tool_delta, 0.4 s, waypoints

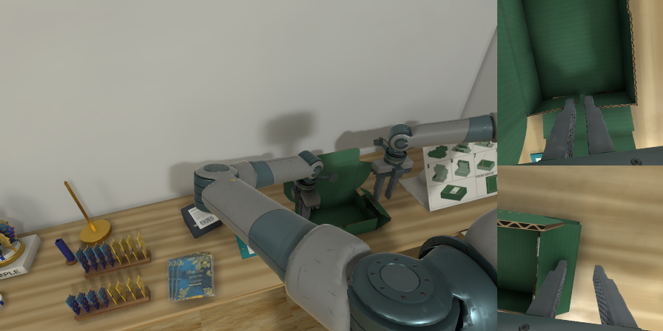R 439 792 798, -4 100 -1, 98 4 21, 40. L 134 802 722, -1 100 8, 21 8 -97, 14. Base. Camera 1645, -5 60 80, 100 8 0

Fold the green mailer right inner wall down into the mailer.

R500449495538500500501 L499501512499500500501 B500500500
